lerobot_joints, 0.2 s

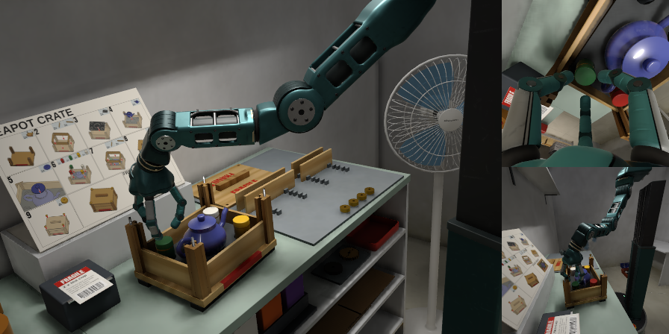R joints -62 43 51 -25 -62 -140, 388 492 137, 0 0 -100, -89 -45 0, 43, tips 0 -29 153, 26 15 153, -26 15 152. Torso joints 838. Base. Camera -505 752 619, 81 -46 -37, -53 -84 -11
{"j1.pos": -61.9, "j2.pos": 42.9, "j3.pos": 50.9, "j4.pos": -24.7, "j5.pos": -61.8, "j6.pos": -139.6, "grip.pos": 29, "thumb_x.pos": 0.0, "thumb_y.pos": -28.8, "thumb_z.pos": 152.6, "index_x.pos": 26.1, "index_y.pos": 15.0, "index_z.pos": 152.5, "middle_x.pos": -26.4, "middle_y.pos": 15.2, "middle_z.pos": 152.2, "t1.pos": 837.8, "forward.pos": 0.0, "left.pos": 0.0, "turn_left.pos": 0.0}

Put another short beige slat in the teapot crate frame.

{"j1.pos": -60.1, "j2.pos": 42.8, "j3.pos": 58.9, "j4.pos": -23.0, "j5.pos": -68.9, "j6.pos": -143.4, "grip.pos": 20, "thumb_x.pos": 0.0, "thumb_y.pos": -24.8, "thumb_z.pos": 151.6, "index_x.pos": 21.1, "index_y.pos": 12.0, "index_z.pos": 151.5, "middle_x.pos": -22.4, "middle_y.pos": 12.2, "middle_z.pos": 151.2, "t1.pos": 837.8, "forward.pos": 0.0, "left.pos": 0.0, "turn_left.pos": 0.0}
